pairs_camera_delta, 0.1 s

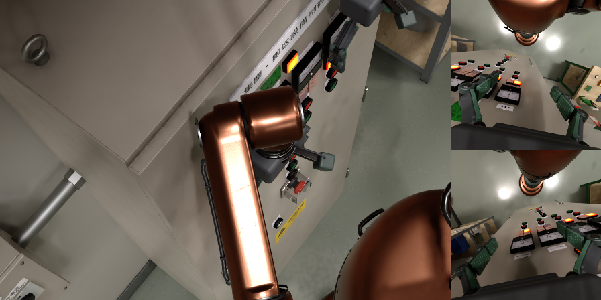R 247 -202 1278, 9 35 93, -62 75 -23, 138. L 80 44 1202, 6 33 94, -62 75 -23, 125. Camera 2925, -9 -35 -93

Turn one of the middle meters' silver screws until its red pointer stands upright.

R: position x=+0 y=+0 z=+0 | L: position x=+6 y=-8 z=+7 rotation rx=+7.7 ry=-9.4 rz=+2.8 grip=-40
